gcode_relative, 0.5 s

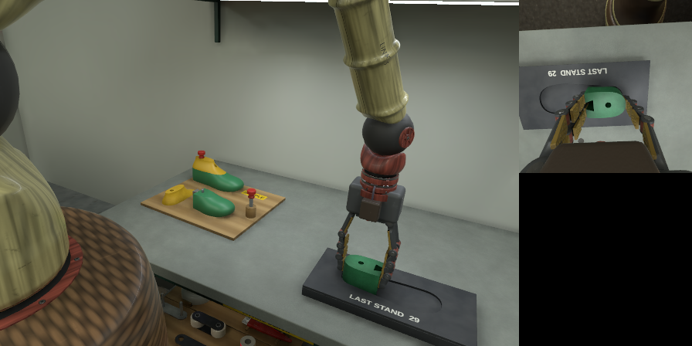R 583 -171 52, -1 0 -100, -22 98 0, 71. Camera -13 -398 495, 70 60 -38, 66 -75 4

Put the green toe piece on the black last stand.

G91 G1 X0.0 Y0.2 Z0.3 A0.0 B0.0 C0.0 S95.5
